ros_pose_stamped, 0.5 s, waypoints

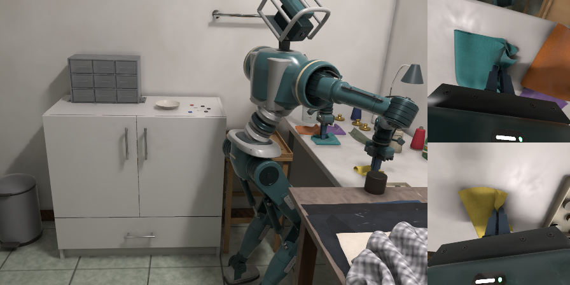R 318 -302 773, 0 3 -100, 0 -100 -3, 3. L 373 120 774, -1 -5 -100, 31 95 -5, 7. Base. Camera -842 -1400 1416, 36 87 -35, 93 -37 4
right_pose: {position: {x: 0.3181, y: -0.3021, z: 0.7733}, orientation: {x: -1.000, y: 0.002, z: -0.001, w: 0.015}}
right_gripper: {position: 0.0028}
left_pose: {position: {x: 0.3729, y: 0.1197, z: 0.7739}, orientation: {x: -0.155, y: -0.988, z: 0.025, w: 0.001}}
left_gripper: {position: 0.0074}
base: {forward: 0.0000, left: 0.0000, turn_left: 0.000}

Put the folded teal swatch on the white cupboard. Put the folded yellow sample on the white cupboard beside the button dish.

right_pose: {position: {x: 0.3181, y: -0.3021, z: 0.7703}, orientation: {x: -1.000, y: 0.002, z: -0.001, w: 0.015}}
right_gripper: {position: 0.0000}
left_pose: {position: {x: 0.3731, y: 0.1196, z: 0.7720}, orientation: {x: -0.152, y: -0.988, z: 0.024, w: 0.003}}
left_gripper: {position: 0.0044}
base: {forward: -0.0001, left: 0.0000, turn_left: 0.000}
